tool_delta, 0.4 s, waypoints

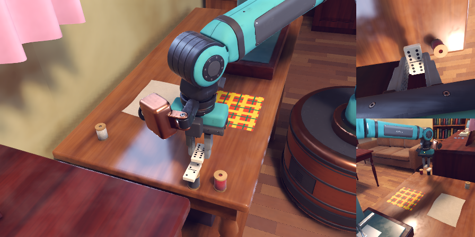R 16 495 517, 0 100 0, 95 0 -33, 25. Camera 587, -4 61 79, 100 6 0

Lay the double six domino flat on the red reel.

R492531501500500500475
